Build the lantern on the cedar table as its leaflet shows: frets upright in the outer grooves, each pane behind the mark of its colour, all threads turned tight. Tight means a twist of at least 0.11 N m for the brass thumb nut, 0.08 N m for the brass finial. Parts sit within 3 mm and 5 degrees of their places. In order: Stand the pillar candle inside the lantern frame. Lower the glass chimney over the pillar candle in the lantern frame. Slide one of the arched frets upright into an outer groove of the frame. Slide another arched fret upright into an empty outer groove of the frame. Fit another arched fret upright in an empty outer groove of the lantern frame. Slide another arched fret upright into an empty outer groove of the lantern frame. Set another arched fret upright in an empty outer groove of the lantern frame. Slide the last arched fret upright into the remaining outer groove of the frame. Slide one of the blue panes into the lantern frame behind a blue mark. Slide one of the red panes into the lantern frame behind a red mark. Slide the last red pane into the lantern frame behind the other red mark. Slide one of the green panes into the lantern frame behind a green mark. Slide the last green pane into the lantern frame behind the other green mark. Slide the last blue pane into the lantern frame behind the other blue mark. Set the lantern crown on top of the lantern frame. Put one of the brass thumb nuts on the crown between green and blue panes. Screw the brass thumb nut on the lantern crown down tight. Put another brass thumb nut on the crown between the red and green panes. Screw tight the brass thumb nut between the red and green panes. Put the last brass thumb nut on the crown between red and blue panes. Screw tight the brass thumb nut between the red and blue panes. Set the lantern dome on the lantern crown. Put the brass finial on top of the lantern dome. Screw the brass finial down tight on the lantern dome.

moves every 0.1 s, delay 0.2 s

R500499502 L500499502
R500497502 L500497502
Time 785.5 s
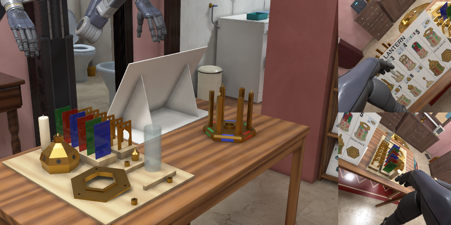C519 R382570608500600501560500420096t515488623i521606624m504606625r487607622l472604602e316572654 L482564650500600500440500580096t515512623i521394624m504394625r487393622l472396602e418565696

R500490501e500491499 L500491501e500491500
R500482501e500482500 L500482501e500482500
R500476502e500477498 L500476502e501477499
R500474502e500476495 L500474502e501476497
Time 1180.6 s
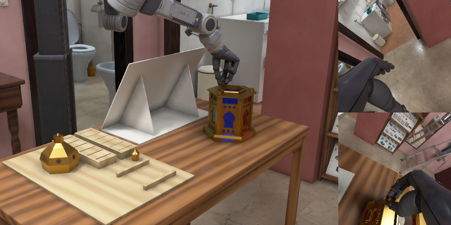C519 R550595605499600500586501551006t515536625i524555625m507559625r490543556l478542551e472525541 L478551789500600500452500412096t515512623i521394624m504394625r487393622l472396602e442559725

R501498500499547500500i499497499e491544538
R501498499500550500500
R501498499499551499500e513526543
R501498499499551500500
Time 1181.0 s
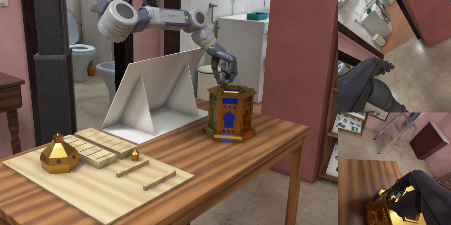C519 R550595606499600501599501490007t514535625i524555625m507559625r490543556l478542551e467544556 L478551789500600500452500412096t515512623i521394624m504394625r487393622l472396602e442559725

R500498499499547500500e528507536
R499498498499540500500
R499498499499526500500
hold
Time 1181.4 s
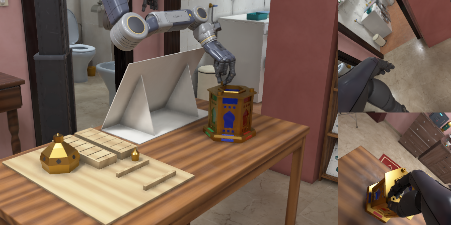C519 R551595606500600501568501427007t514535625i523554625m507559625r490543556l478542551e476548571 L478551789500600500452500412096t515512623i521394624m504394625r487393622l472396602e442559725

Rt503513496i499499499
R498498498500500500500
Rt502512496m499493497
Rt500505499i500499500m500497499
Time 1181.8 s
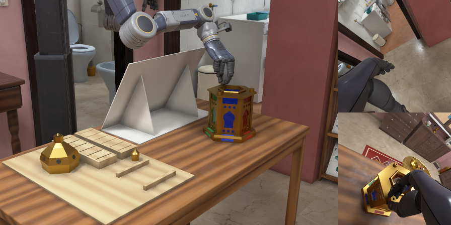C519 R551595606500600500556500417007t514535625i523555625m507559625r490543556l478542551e478548574 L478551789500600500452500412096t515512623i521394624m504394625r487393622l472396602e442559725

R499498499500499500500t499500500i500499500m500501500
R499497498500493500500t499498500i500501500m500502500
R499495499500485500500t499497500i500502500m500503500
R498494499500470500500t499497500i500504500m500504500e484497477
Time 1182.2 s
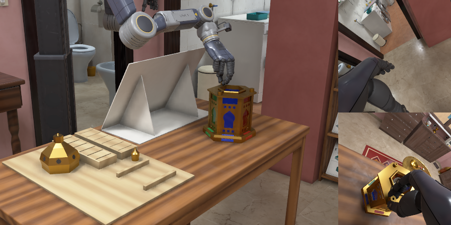C519 R551595606500600500557500418009t514533625i524556625m507560625r490543556l478542551e477548573 L478551789500600500452500412096t515512623i521394624m504394625r487393622l472396602e442559725

R498495499500454501500m500502500e475493464
R498497499500444501500t500499499i500504500r500498503l500499501e473487457
R498499499500442500500t501500499i500503500r500498506l501498505e481476453
R498500499501447500500i500503500r500500505l500498504
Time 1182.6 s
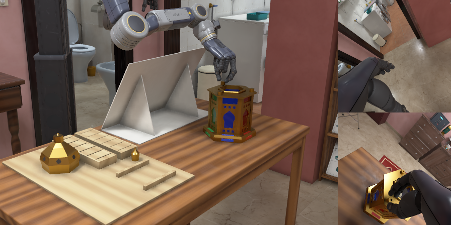C519 R551593605499600500591501458016t513530625i523559625m507563625r490543556l478542551e468545559 L478551789500600500452500412096t515512623i521394624m504394625r487393622l472396602e442559724

R498500500501454500500t501500500r500500503l501499506
R499500500501458500500r500500502e516454469
R499500500501463500500r500500502l501499504
R500499499501467500500r500500502l500500502
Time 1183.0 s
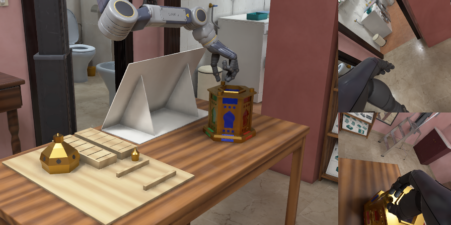C519 R550593605500600499595500533017t514530624i523563625m506563625r490541562l478540556e469529543 L478551789500600500452500412096t515512623i521394624m504394625r487393622l472396602e442559724

R500499499501469500500r500500502
R501498499501469500500l500500501
R500498500500467500500r500500501
R500498501500464500500r500499501e512515515
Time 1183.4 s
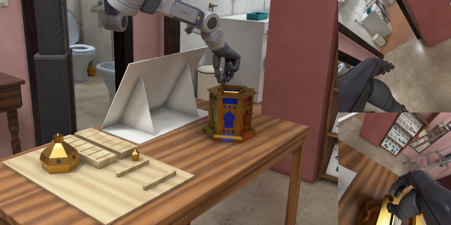C519 R550593605500600499568501574017t515530624i524563625m506563625r490541564l478539559e477517539 L478551789500600500452500412096t515512623i521394624m504394625r487393622l472396602e442558724

R500499501501461500500
R499500500501454500500r500499501
R499499500500446500500
R500499500500442500500
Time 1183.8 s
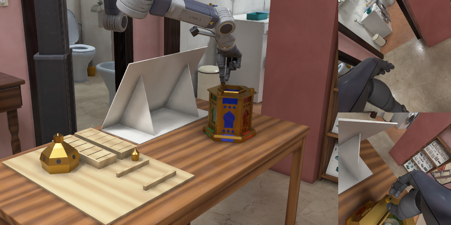C519 R551593605500600500518500598017t515530624i524563625m506563625r490540565l478539560e485522547 L478551789500600500452500412096t515512623i521394624m504394625r487393622l472396602e442559725

R500499500499441500500
R499500501499441500500e545482560
R499502501499443500500
R500503500499453500500
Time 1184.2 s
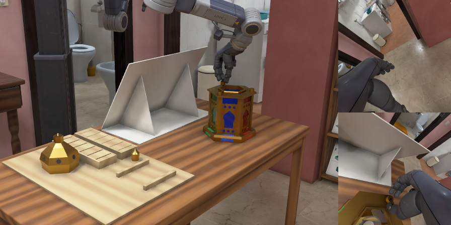C519 R551593605500600501437499578017t515530624i524563625m506563625r490540566l478539560e504516568 L478551789500600500452500412096t515512623i521394624m504394625r487393622l472396602e442559725

R499504499499466500500
R499502497499482499500
R499501497499494499500
hold
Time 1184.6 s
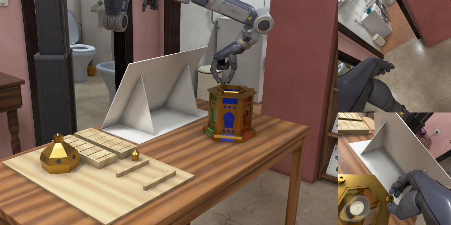C519 R551595606499600501404499527017t515530624i524563625m506563625r490540566l478539560e511514585 L478551790500600500452500412096t515512623i521394624m504394625r487393622l472396602e442559724

hold
hold
R498499500
Rt500505500i500496500m500495500
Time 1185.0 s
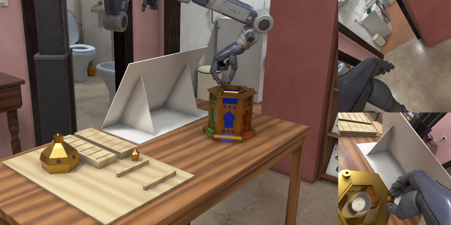C519 R551595605500600500403500525017t515530624i524563625m506563625r490540566l478539560e511514586 L478551789500600500452500412096t515512623i521394624m504394625r487393622l472396602e442559724

hold
Rt500505500i500496500m500495500
Rt500505500i500501500m500499500
Rt501503499i500498499m500499499
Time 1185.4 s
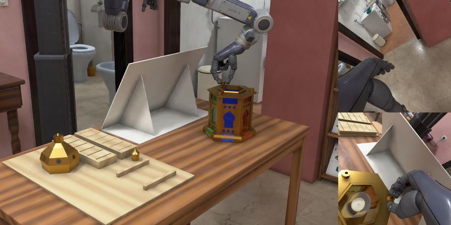C519 R551595605500600500403500525011t515534624i524560626m507560625r490540566l478539560e511514585 L478551789500600500452500412096t515512623i521394624m504394625r487393622l472396602e442559725

Rt501507497i499496498m500497498r500500498l501500498
Rt501509496i499494498m499494497r500500497
Rl501501497
R498499499500507500500t501508498r500500497
R497500499500521500500m500496499r500500497l501500497
R497500499500536500500l500500498e488504464
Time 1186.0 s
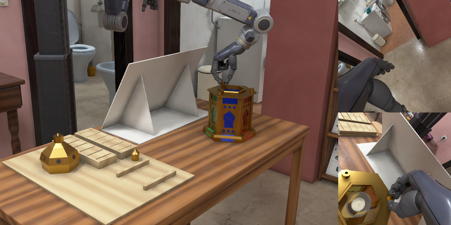C519 R551595605500600500404500526008t514536624i524560625m506558624r490540563l479539557e511515584 L478551789500600500452500412096t515512623i521394624m504394625r487393622l472396602e442559725

R497500499501547500500t502510497i499495499m500498500r500500497l500500498
R497500499501553500500t503511497m500498499r500501497l500500498
R497500499500555500500l500501498e460515447
R497500500500555499500r500501498l500501498
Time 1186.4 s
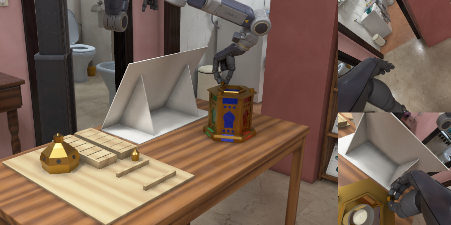C519 R551595605500600500434500575007t513535624i524559625m506557625r490540560l479540554e501518565 L478551789500600500452500412096t515512623i521394624m504394625r487393622l472396602e442559725

R497500501501555499500e453513459
R498501501501553499500
R498501501501546500500t504510497m500496499r500501499l500501499
R498500501500541500500e476498482
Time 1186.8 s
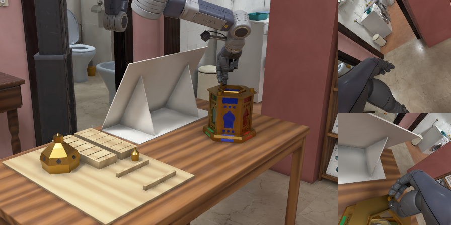C519 R551595605500600499510501600007t513536624i524559625m506558625r490541557l478541552e482523547 L478551789500600500452500412096t515512623i521394624m504394625r487393622l472396602e442559724

R498501502500538500500e480501488
R498501502500536499500r500501499e476517499
R498501502500536499500e474529508
R498501502500537500500
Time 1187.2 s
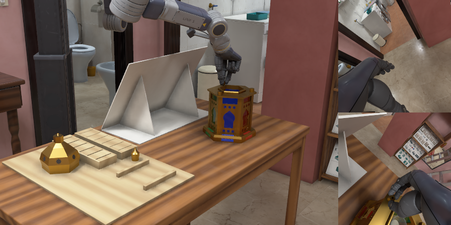C519 R550595605499600500565501576007t514536624i524559625m506557625r490542557l478542552e472526542 L478551789500600500452500412096t515512623i521394624m504394625r487393622l472396602e442559724

R499500502500539500500
R500500502499542500500
R500500502499547499500
R500500502499552499500
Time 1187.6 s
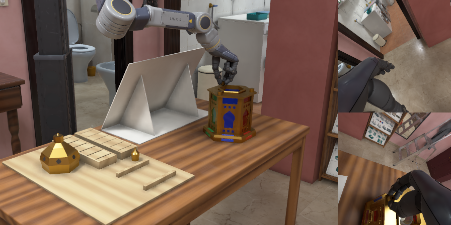C519 R550595605499600501596501529007t514536624i524558625m506557625r490542556l478542551e462541551 L478551789500600500452500412096t515512623i521394624m504394625r487393622l472396602e442559724

R500500501499555500500e515522546
R500500501499555500500
R501500501499549500500e535500530
R500500501499540500500
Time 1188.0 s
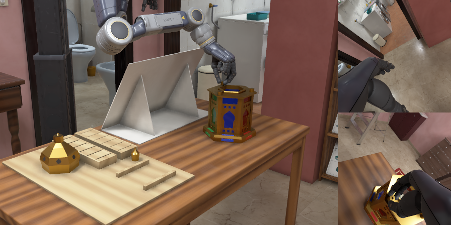C519 R550595605499600501588501453007t514535624i523558625m506557625r490542556l478542551e466552570 L478551789500600500452500412096t515512623i521394624m504394625r487393622l472396602e442559725

R500499500499524500500
R500499500499509500500
hold
hold
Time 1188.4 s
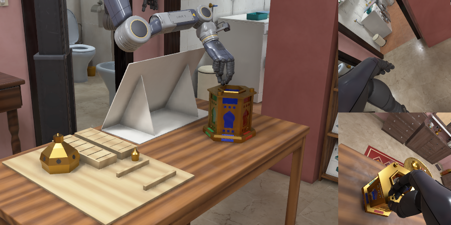C519 R550595605500600501556501417007t513536624i523558625m506557625r490542556l478542551e475551577 L478551789500600500452500412096t515512623i521394624m504394625r487393622l472396602e442559725

Rt504509497i499497499m500497498
R500499500500497500500t502503499i500499499m500499499
R500497500500490500500t500499500i500501500m500501500
R500495500499481500500t500498500i500502500m500502500e489501488
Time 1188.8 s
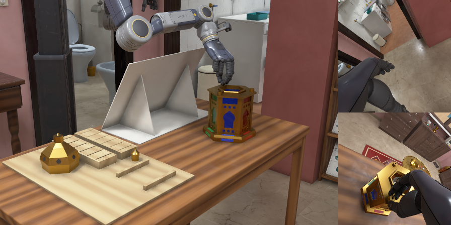C519 R550595605500600501556501417008t513535624i523558625m506558625r490542556l478542551e475551577 L478551789500600500452500412096t515512623i521394624m504394625r487393622l472396602e442559725

R500494500499464500500t500497500i500503500m500503500e477501478
R498495499500449500500m500503500e467500470
R497497499500443500500t500498500r500499502l500500501e468493464
R497499499500442500500t501499500i500501500m500502500r500497503l500498504
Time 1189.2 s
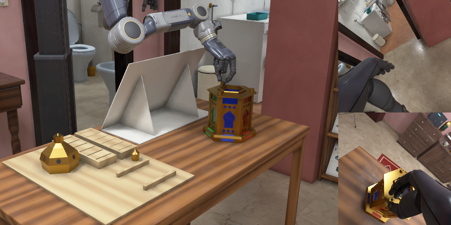C519 R551593606500600500589500454014t514532624i524561625m506561625r490542556l478542551e465551568 L478551790500600500452500412096t515512623i521394624m504394625r487393622l472396602e442559725

R498500499500447500500t501499500r500498506l500499504e497472456
R499501499500453500500r500499504l501498505
R499501499501456500500i500501500r500500503l500500503
R499500498501459500500r500500502l500500502
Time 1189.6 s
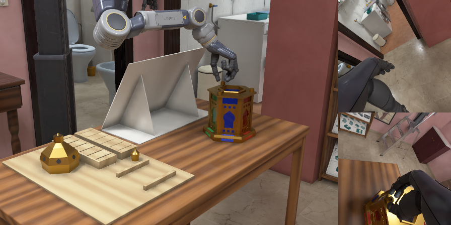C519 R550593606500600499595500531016t514531624i524562625m506563625r490540561l478540556e463541551 L478551789500600500452500412096t515512623i521394624m504394625r487393622l472396602e442559725

R500499498500461500500r500500502l500500502
R500499499500460500500r500500502
R500499500501459500500r500500502
R500498500501458500500r500500502l501500501
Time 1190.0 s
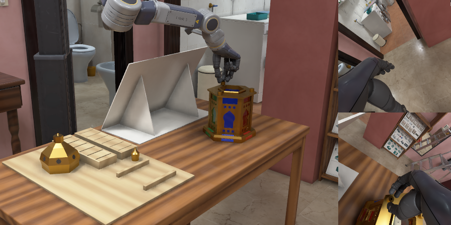C519 R550593605500600499561501579017t514531624i524563625m506563625r490540564l478540559e472528543 L478551789500600500452500412096t515512623i521394624m504394625r487393622l472396602e442559725

R500499500500454500500
R500499500500448500500
R500499501500443500500e552482536
R500499501500441500500
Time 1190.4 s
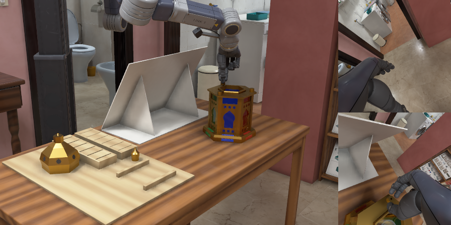C519 R550593605500600500496500600017t514531624i524563625m506563625r490540566l479540559e486525551 L478551789500600500452500412096t515512623i521394624m504394625r487393622l472396602e442559725

R500500500500441500500
R499501500499441500500
R498502500499449500500
R498504500499462500500
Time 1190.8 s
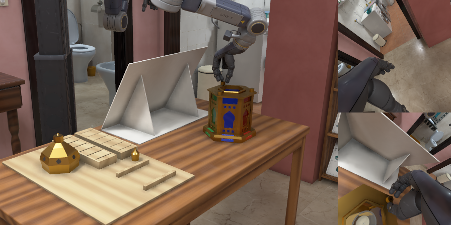C519 R551593605500600501420500560017t514531624i524563625m506563625r490540566l479540560e506517572 L478551789500600500452500412096t515512623i521394624m504394625r487393622l472396602e442559725

R499504499499476500500
R499502498499489500500
hold
hold
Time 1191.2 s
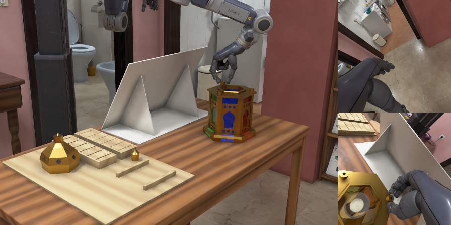C519 R551595606500600501403499525017t514531624i524563625m506563625r490540566l479540560e511516586 L478551790500600500452500412096t515512623i521394624m504394625r487393622l472396602e442559725

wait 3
R498500499
hold
hold
R498499499
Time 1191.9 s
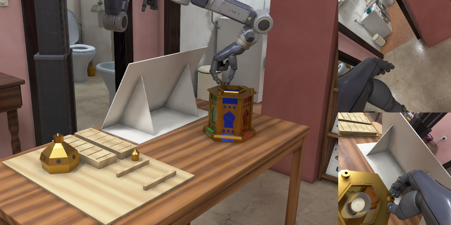C519 R551595605500600500403500525017t514531624i524563625m506563625r490540566l479540560e511516586 L478551789500600500452500412096t515512623i521394624m504394625r487393622l472396602e442559725

hold
Rt501503500i500498500m500496500
Rt501504500i500497500
Rm500495500
Rt500504500i500497500m500495500
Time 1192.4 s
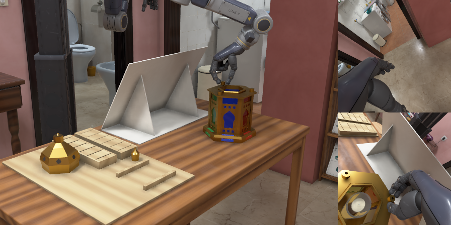C519 R551595605500600500403500525014t515532624i524562625m506561625r490540566l479540560e510516585 L478551789500600500452500412096t515512623i521394624m504394625r487393622l472396602e442559725

Rt500499500i500497500m500495500
Ri500496500m501500500
Rt500502499i500501500m500499499
Rt500508498i499499499m500497498r500500499l500500499
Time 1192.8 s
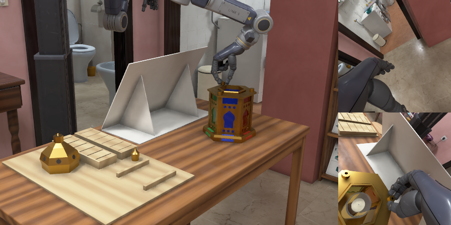C519 R550595605500600500403500525010t515533624i524558625m506557626r490540566l479540560e510516585 L478551789500600500452500412096t515512623i521394624m504394625r487393622l472396602e442559725

Rt501512497i499497499m500494498r500500497l500500497
Ri499496499
R498499499500502500500t501509498r500500497e500497499
R498499499500516499500i499496498m499494497r500500497l501501498e498499485
R497500499500531499500l501501498
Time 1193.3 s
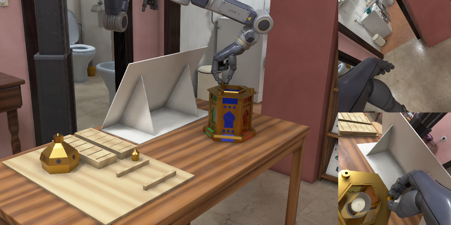C519 R551595605500600500404500526007t515535624i523559625m507557626r490540563l479540557e511515585 L478551789500600500452500412096t515512623i521394624m504394625r487393622l472396602e442559725

R497500499501543500500t500507498i500497499m499495498r500500497l501501498
R498500499501551500500t500508497m500496498r500500497l500500498e471514449
R498500499500555500500t501510497l500500498
R497500499500555500500t501510497i499496499m500495498r500501498l500500498e455518452
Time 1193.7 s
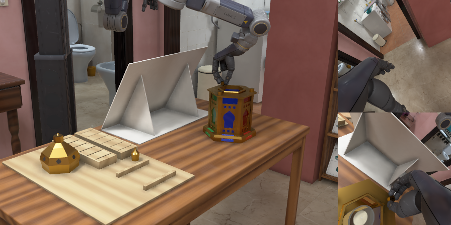C519 R551595605500600500435500576007t515535624i524558625m506556625r491540559l479541554e502519567 L478551789500600500452500412096t515512623i521394624m504394625r487393622l472396602e442559725

R497500500501555500500t502511497l500500498
R497501500501554499500m500494497r499501499l500501498e452515467
R498500500500551499500r499501499
R497500500500547500500
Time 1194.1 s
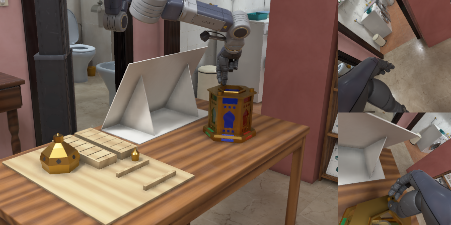C519 R550595605500600500512500599007t514536624i524558625m506557625r490541557l479541552e483526549 L478551789500600500452500412096t515512623i521394624m504394625r487393622l472396602e442559725

R497501501500543500500e467518494
R497501501500541500500t502510497m499493497r500502499e466530507
R497500502500541500500
R498500502500542500500e475533523
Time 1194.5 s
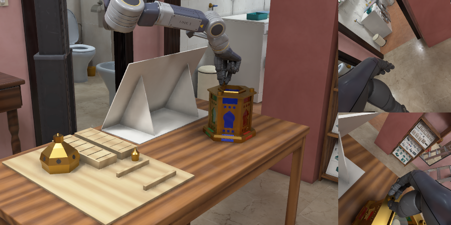C519 R550595605499600500571500571007t515536624i524558625m506558625r490542556l478542551e467534546 L478551789500600500452500412096t515512623i521394624m504394625r487393622l472396602e442559724

R499500502499543499500
R499500502499545499500
R499500501499550500500e494530546
R500500501499554500500
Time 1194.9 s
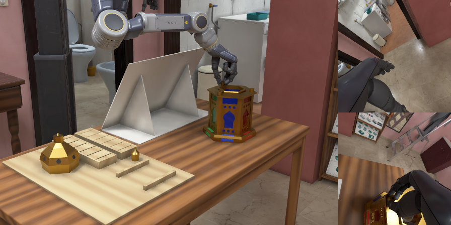C519 R550595605500600501599500514007t515536624i524558625m506557625r490543556l478542551e458549559 L478551789500600500452500412096t515512623i521394624m504394625r487393622l472396602e442559725

R500500501499555500500e525509535
R499500501499552500500
R500499500498546500500
R499499500498534500500
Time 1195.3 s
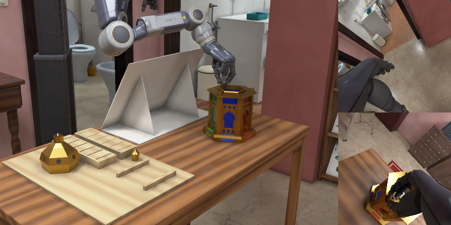C519 R550595605500600502579501439007t515536624i524558625m506557625r490543556l478542551e466554574 L478551789500600500452500412096t515512623i521394624m504394625r487393622l472396602e442559724

R499499500499518500500
hold
R499499500
hold
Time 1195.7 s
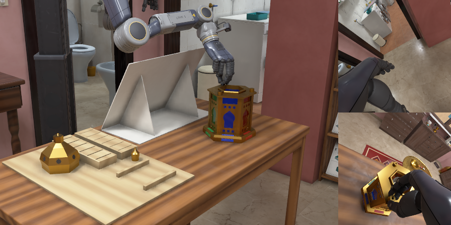C519 R550595605500600501555501417007t515536624i524558625m506557625r490543556l478542551e473552579 L478551789500600500452500412096t515512623i521394624m504394625r487393622l472396602e442559724

Rt501506498i499498499m500496498
R499499500499499500500t500501500i500499500m500499500
R499498500500496500500t500499500i500501500m500501500
R499496500500489500500t500498500i500502500m500502500e494500492
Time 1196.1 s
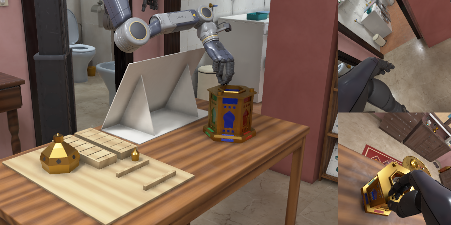C519 R550595605500600500556500417008t515535624i523559625m506557625r490543556l478542551e473552579 L478551789500600500452500412096t515512623i521394624m504394625r487393622l472396602e442559724

R499495500500477500500t500497500i500504500m500504500e485502486
R499495499500460500500t500497500m500502499e470505480
R498496499500447500500i500501500m500502499e462504476
R498497499500442500500m500502500r500498502l500499501e469496470
